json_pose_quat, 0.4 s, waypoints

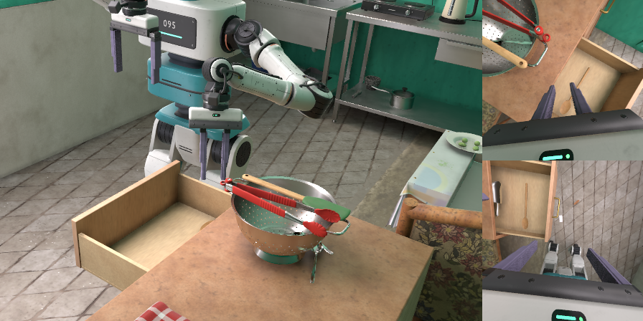R 367 64 1117, 0 0 -100, 0 -100 0, 128. L 459 404 956, 25 19 -95, 63 -78 1, 38. Camera 1371 1025 1597, -76 -45 -47, -54 84 7
{"right": {"position": [0.367, 0.064, 1.117], "rotation": [0.000, -1.000, 0.000, 0.000], "gripper": 0.128}, "left": {"position": [0.459, 0.404, 0.956], "rotation": [0.047, -0.931, -0.330, -0.151], "gripper": 0.038}}

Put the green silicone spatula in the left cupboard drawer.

{"left": {"position": [0.461, 0.492, 1.021], "rotation": [0.076, -0.835, -0.530, -0.128]}}
